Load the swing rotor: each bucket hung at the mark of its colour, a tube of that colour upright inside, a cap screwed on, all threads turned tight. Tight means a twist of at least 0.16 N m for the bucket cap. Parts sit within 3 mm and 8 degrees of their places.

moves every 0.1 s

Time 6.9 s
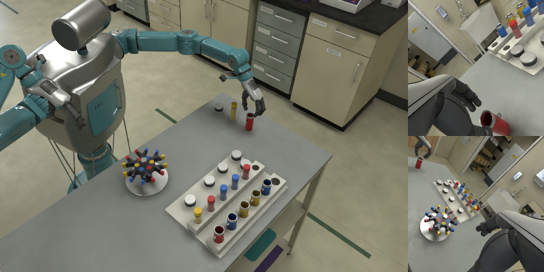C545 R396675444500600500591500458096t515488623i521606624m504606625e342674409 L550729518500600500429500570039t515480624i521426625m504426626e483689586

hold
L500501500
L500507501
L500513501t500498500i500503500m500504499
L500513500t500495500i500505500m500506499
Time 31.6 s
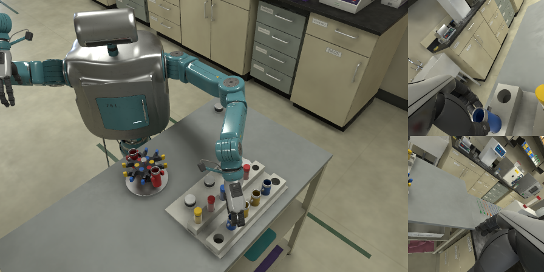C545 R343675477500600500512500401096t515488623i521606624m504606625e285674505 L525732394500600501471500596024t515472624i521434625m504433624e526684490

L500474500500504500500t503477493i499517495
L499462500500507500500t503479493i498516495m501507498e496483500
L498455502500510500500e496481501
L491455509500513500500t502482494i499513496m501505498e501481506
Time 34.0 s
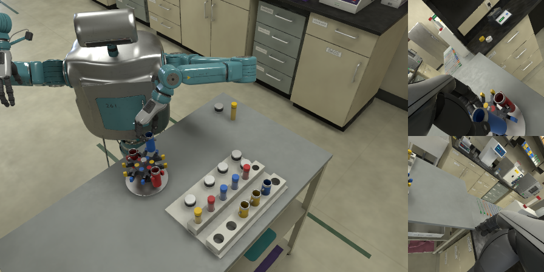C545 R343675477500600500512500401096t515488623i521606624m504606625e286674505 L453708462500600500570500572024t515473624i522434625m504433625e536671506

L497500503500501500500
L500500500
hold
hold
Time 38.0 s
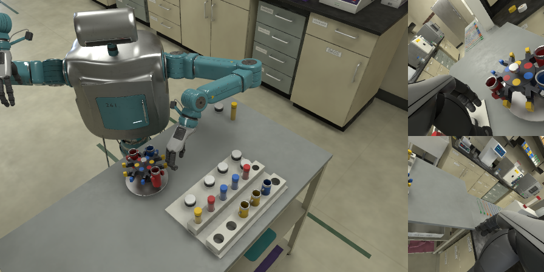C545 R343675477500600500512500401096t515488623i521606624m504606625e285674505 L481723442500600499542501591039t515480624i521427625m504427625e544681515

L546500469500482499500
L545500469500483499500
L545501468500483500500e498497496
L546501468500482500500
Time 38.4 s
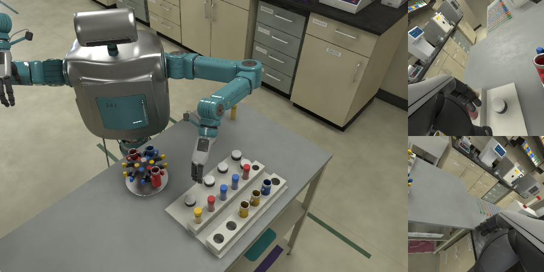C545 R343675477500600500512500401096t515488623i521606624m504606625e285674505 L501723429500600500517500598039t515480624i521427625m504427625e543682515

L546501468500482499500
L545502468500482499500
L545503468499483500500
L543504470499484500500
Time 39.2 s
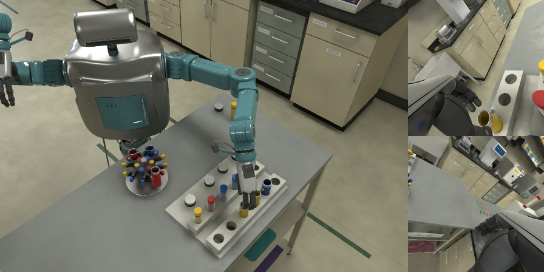C545 R343675476500600500512500401096t515488623i521606624m504606625e285674505 L534727406499600501473499596038t515480624i521427625m504427625e536683502

L503502497
hold
hold
L499507500
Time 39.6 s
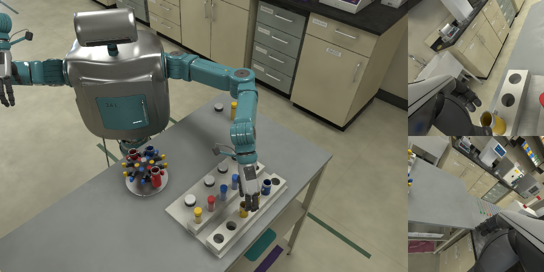C545 R343675477500600500512500401096t515488623i521606624m504606625e285674505 L535727406500600500472500596038t515480624i521427625m504427625e536683501

L499514500t500498500i500503500m500503500e501502502
L500514500t500496500i500505500m500505500
L500509500i500505500m500505500
L500505500t500496500i500505500m500505500
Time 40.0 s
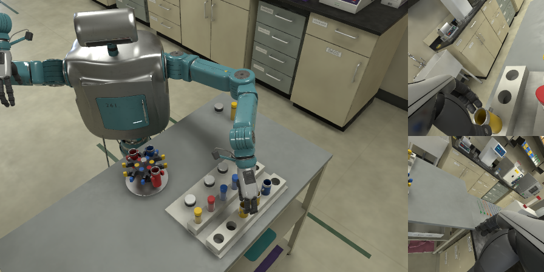C545 R343675477500600500512500401096t515488623i521606624m504606625e285674505 L535732406500600500472500596031t515477624i521431625m504431625e536684501

Lt500497500i500504500m500504500
L500501500t500497500
Lt500496499i500504499
Lt501485496i499510497m500504498
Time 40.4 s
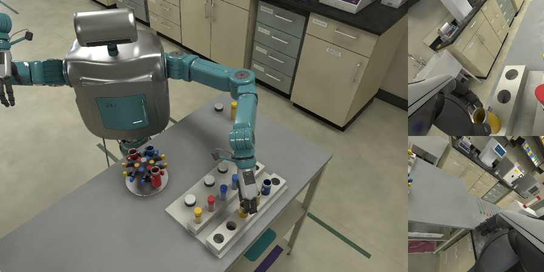C545 R343675477500600500512500401096t515488623i521606624m504606625e285674505 L535733406500600500472500596026t515475624i521434625m504434625e536684501

Lt502476493i499516495m500508497
L500499500t502477493
L500496500t502477493i499516495m500508497
L500485500500498500500t502479493i499515495
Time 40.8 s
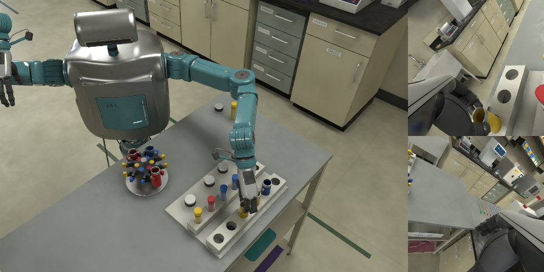C545 R344675476500600500512500401096t515488623i521606624m504606625e285674505 L535732406500600500471500596023t515474624i521435625m503435625e536684501

L500472500500496500500t502480495i499514496m501507498
L499459500500493500500t501482495i500513496m501506498
L496453501500490500500t501483495i500512496
L482457506500488500500t501485496i500511497m500505498e493477497
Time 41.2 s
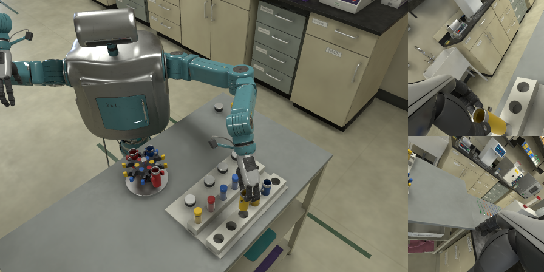C545 R344675477500600500512500401096t515488623i521606624m504606625e285674505 L534714406500600500460500592024t515474624i522435625m504435625e535678500

L466467513500487500500t501487497i499509498e495478500
L454477517500487500500t501488497e494483499
L450484519501487500500m501504498e491485495
L448489519501487500500t501489498i500508498m501504499e488484493
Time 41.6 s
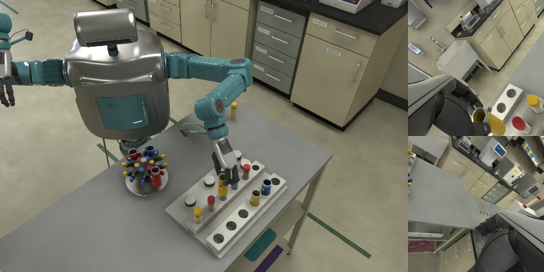C545 R344675477500600500512500401096t515488623i521606624m504606625e285674505 L514705413500600500443500582024t515474624i521435626m504435625e532671500

L447491519500487500500
L446493519501487500500
L446494519501487500500i499507498m500503499
L446495519501487500500t500490498e473486482
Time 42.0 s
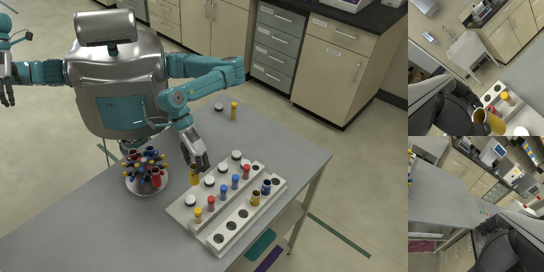C545 R343675476500600500512500401096t515488623i521606624m504606625e285674505 L492702421500600499428501570025t515475624i521435626m504435625e524665494

L447496520501487500500t500491498i499506498e468483482
L447497520501487500500t500492498e463477485
L446498519500487501500i500505498e457469490
L446499519500487501500t501491498e452466495
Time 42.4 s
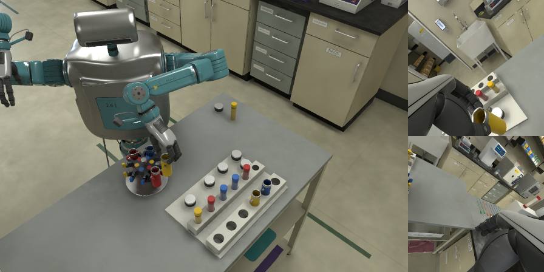C545 R344675477500600500512500401096t515488623i521606624m504606625e285674505 L469701429500600499416500555025t515475624i521435625m504435625e509655488

L447500520501487500500t501489497i500507498e449473495
L448502519501487500500t501487497i499508498m500504499e450485492
L448503519500487500500t501486496i499509497m500505498
L451506518500488500500t501485496i499510497
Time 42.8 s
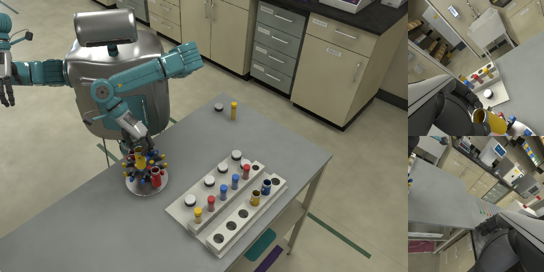C545 R343675477500600500512500401096t515488623i521606624m504606625e285674505 L446702438501600500407501538024t515474624i521435625m504435625e487647485

L456510516500489501500
L467513512500491501500
L479513508501494500500t501484496
L490509504501497500500
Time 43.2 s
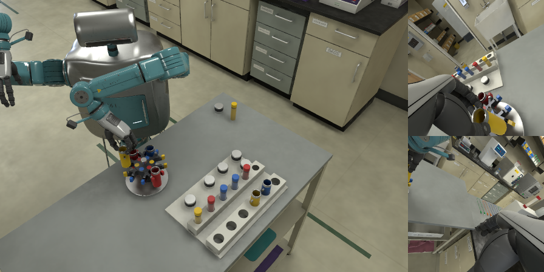C545 R343675477500600500512500401096t515488623i521606624m504606625e285674505 L434708442500600500404500526024t515474624i521435625m504435625e474650481

hold
hold
hold
L501502500501501500500
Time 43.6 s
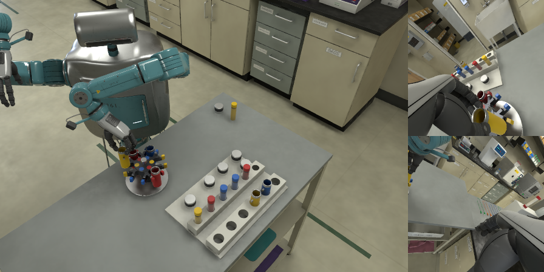C545 R343675477500600500512500401096t515488623i521606624m504606625e285674505 L434708442500600500404500526024t515474624i521435625m504435625e473650481

L501505500
L501508500501501500500
L500511500
L500518500
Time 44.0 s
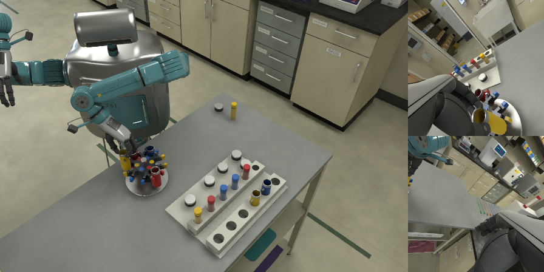C545 R343675477500600500512500401096t515488623i521606624m504606625e285674505 L434712442500600502404500527024t515474624i521435625m504435625e473652480

L500525500e503517490
L500528500e503520489
L500526500e503520490
L500520500e502515493
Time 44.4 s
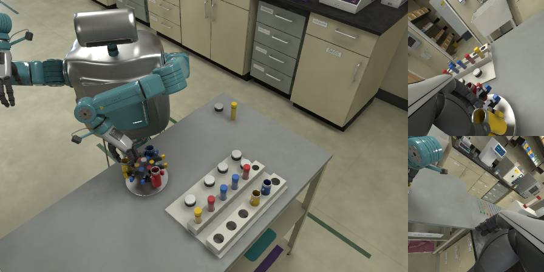C545 R343675476500600500512500401096t515488623i521606624m504606625e285674505 L434724442500600502404500527024t515474624i521435625m504435625e474660476

L500513500
L500508500
L500506500
hold
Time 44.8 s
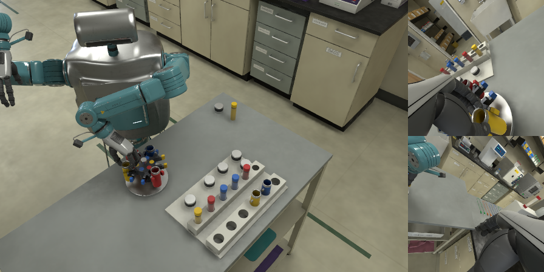C545 R343675477500600500512500401096t515488623i521606624m504606625e285674505 L434727442500600502404500527024t515474624i521435625m504435625e474662475

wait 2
Lt501489497i499507498m500504498
Lt500496499i500502499m500501499
Lt500501500i500499500m500499500
Lt500501500i500499500m500499500
Lt500502500i500498500m500498500
Lt500502500i500498500m500497500
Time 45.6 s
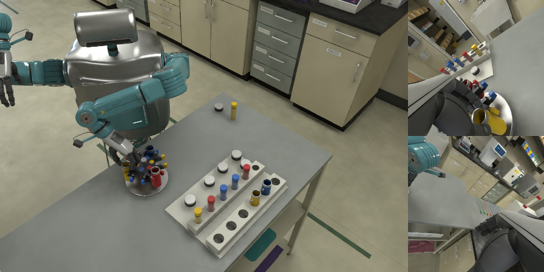C545 R343675477500600500512500401096t515488623i521606624m504606625e285674505 L434727442500600502404500527029t515477624i521432625m504433625e474662475

Lt500505500i500494500m500493500
Li500494500m500493500
hold
hold
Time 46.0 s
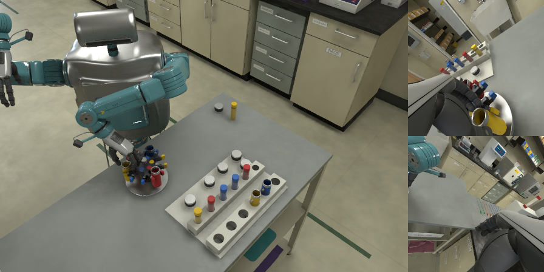C545 R343675477500600500512500401096t515488623i521606624m504606625e285674505 L434727442500600502404500527040t515481624i521426625m504426625e474662475

L500498500
L501488500500501500500e501489505
L506477500t500499500e501476511
L522474498500502500500m500501500e514468517
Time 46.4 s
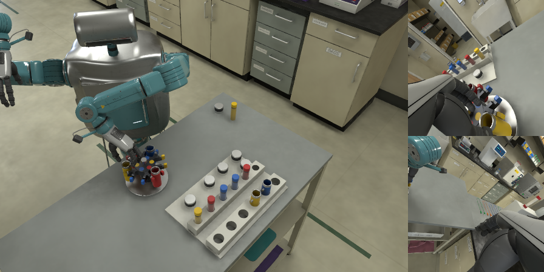C545 R343675477500600500512500401096t515488623i521606624m504606625e285674505 L436721442500600502404500529040t515481624i521426625m504425625e475658477

L539478496500503500500e531475516
L550486494500504500500e544486514
L555492493500504500500e548493514
L556497493500504500500e548498515
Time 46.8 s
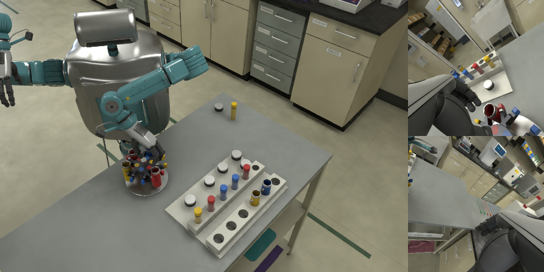C545 R343675477500600500512500401096t515488623i521606624m504606625e285674505 L458715440500600501406500534039t515480624i521426625m504426625e491650483

L556500493500503500500e545501516
L556502493500503500500
L556503493499504500500
L556504494499504499500
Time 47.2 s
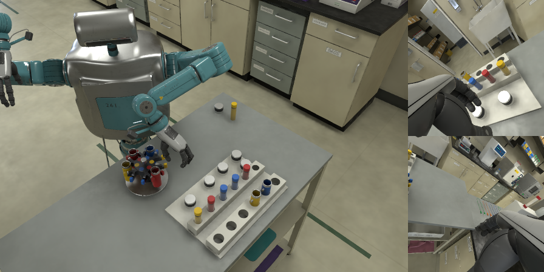C545 R343675477500600500512500401096t515488623i521606624m504606625e285674505 L482716437500600501408499539039t515480624i521426625m504426625e511652491

L556505494500504499500
L556506493500504500500
L556507493499504500500
L556508493499503499500
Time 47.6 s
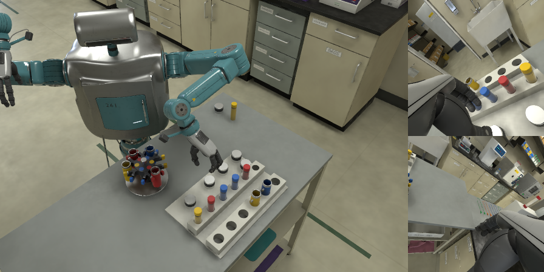C545 R344675477500600500512500401096t515488623i521606624m504606625e285674505 L506719434500600500411500545039t515480624i521426625m504426625e527658501

L555508493500503500500
L556508493500504500500
L556508494499504500500
L555509494499504499500e519523518
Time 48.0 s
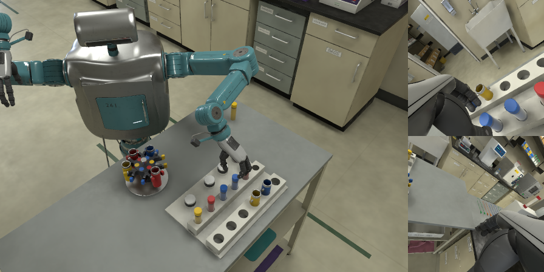C545 R343675477500600500512500401096t515488623i521606624m504606625e285674505 L529722431499600500413499549039t515480624i521426625m504426625e537666510

L555509493499504499500
L552509493500503500500
L548508495499503500500
L538506496499503500500
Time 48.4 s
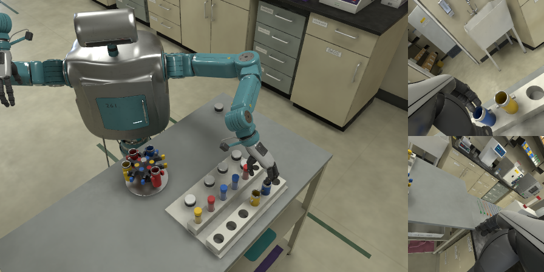C545 R343675477500600500512500401096t515488623i521606624m504606625e285674505 L551726429499600500416499554039t515480624i521426625m504426625e542674515

L527505497
L514502497
L505501499
hold
hold
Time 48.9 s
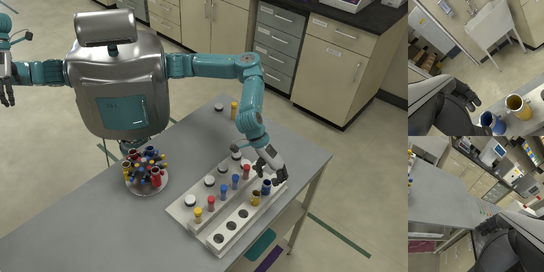C545 R343675477500600500512500401096t515488623i521606624m504606625e285674505 L556727428499600500416500555039t515480624i521426625m504426625e542676515

L499507500500501499500
L499514500t500498500i500502500m500502500
L500515500t500496500i500508500m500505500
L500511500t500496500i500504500e499500498
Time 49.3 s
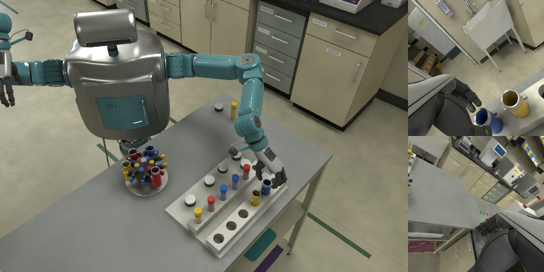C545 R343675477500600500512500401096t515488623i521606624m504606625e285674505 L556731428500600500417500555035t515478624i521429625m504428625e543677515

Lt500496500i500504500m500505500
Lt500497500i500504500m500505500
Lt500497500
Lt500501500i499500500m501500500
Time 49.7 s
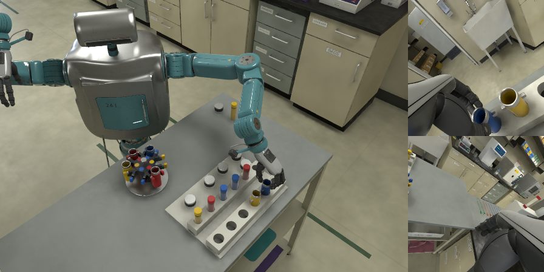C545 R343675477500600500512500401096t515488623i521606624m504606625e285674505 L556733428500600500417500555027t515476624i521433625m504434625e543677515

Lt501490498i500505499m501502499
Lt502479494i500512496m500505498
Lt502474492i500516495m500508497
L500497500t502477493
L500486500500501500500m500509497
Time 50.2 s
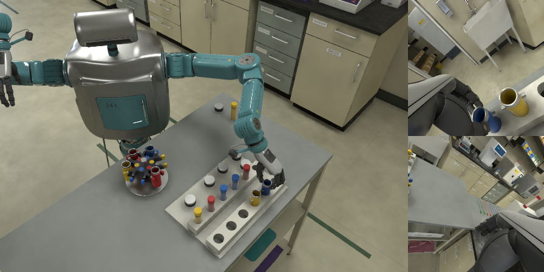C545 R343675477500600500512500401096t515488623i521606624m504606625e285674505 L556732428500600500417500555023t515472624i522434625m504434625e543677515

L500474500500503500500t502479493m500508497
L500462500500507500500t502481494i498513496m501507498
L497455500500510500500t502483495i498512497m501506498
L484457501500511500500t502484496i499511497
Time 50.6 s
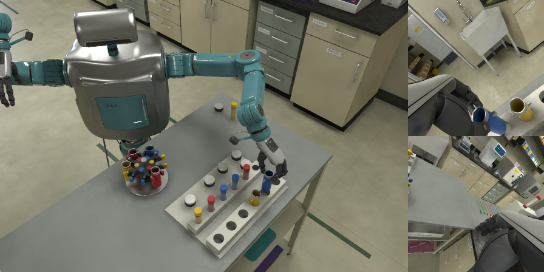C545 R344675477500600500512500401096t515488623i521606624m504606625e285674505 L556718428500600500422500563024t515473624i521434625m504434625e543673517

L468466502500512500500t501485496m500506498e498487505
L456476502500513500500t501486496i500511497e497487503
L451484502500513500500t501487496i499510497m500505498e497490501
L449489502500512500500t501487497e496492497
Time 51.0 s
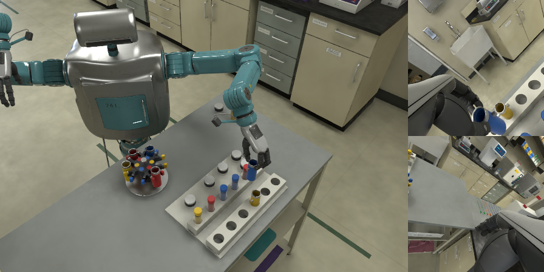C545 R343675477500600500512500401096t515488623i521606624m504606625e285674505 L539707429501600500435501576024t516473624i522434625m504435625e542669519

L448490502500512500500i499509498e494490494
L447492502501513501500t501486496i499510497
L447494502501513501500t501485496
L447495502500512501500t501486496
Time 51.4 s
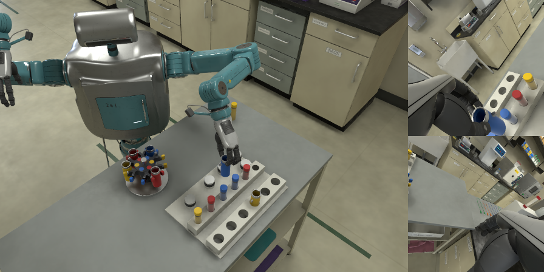C545 R343675477500600500512500401096t515488623i521606624m504606625e285674505 L517703430501600500450500587024t516473624i521434625m504435625e539665516

L447495502500512501500e489489488
L447496502500513500500e487487487
L447497502500513500500e485487485
L447498503500513501500t501484496i500510497
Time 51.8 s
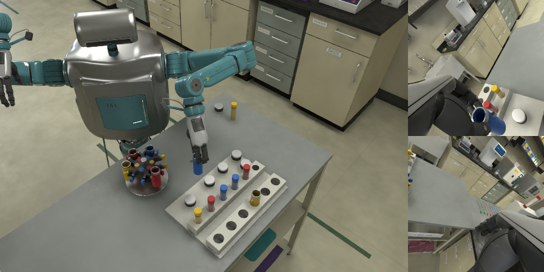C545 R343675477500600500512500401096t515488623i521606624m504606625e285674505 L494702431501600500467501594024t516474624i521434625m504435625e534660510

L448499502500513501500
L448500502500512500500
L447501502500512500500e478489481
L447502503500513501500e476490481
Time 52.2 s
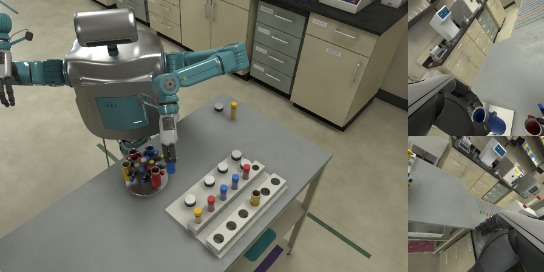C545 R343675476500600500512500401096t515488623i521606624m504606625e285674505 L471702431501600500485500599024t516473624i521434625m504435625e525656502

L448504503500513501500e476493481
L451507502500512500500e476496480
L456509501500511500500e476498481
L467512501500509501500
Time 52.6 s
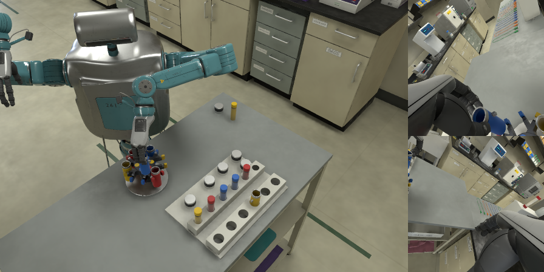C545 R343675477500600500512500401096t515488623i521606624m504606625e285674505 L450705432501600500503500600024t516473624i521434625m504435625e515653493

L479513501500506501500t500485496
L491508501
L497503501500501500500
hold
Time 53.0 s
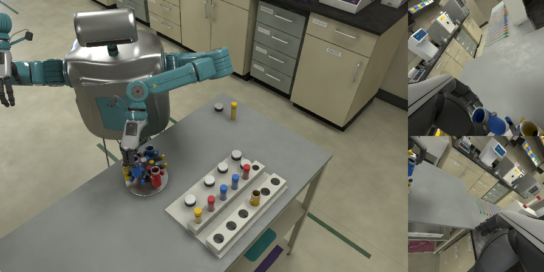C545 R343675477500600500512500401096t515488623i521606624m504606625e285674505 L445708433500600500508500600024t515473624i521434625m504435625e512655490

hold
L501502499500499501500
L501504499500497502500
L501507500
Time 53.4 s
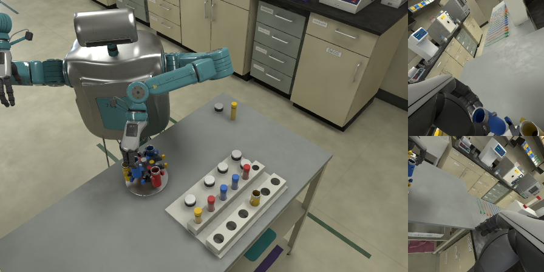C545 R343675477500600500512500401096t515488623i521606624m504606625e285674505 L445709432499600500507500600024t515473624i521434625m504435625e513655490

L501510500500499500500
L500518500
L500526500
L500528500e499509494
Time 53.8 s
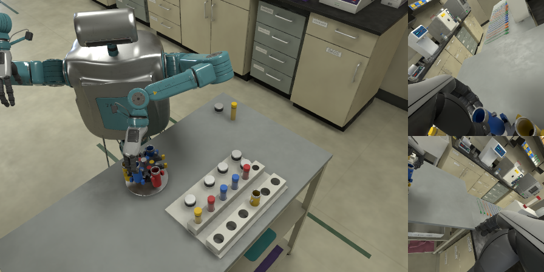C545 R343675477500600500512500401096t515488623i521606624m504606625e285674505 L445717432499600500506500600024t515473624i521434625m504435625e513658488

L500526500
L500519501
L500514501
L500509500
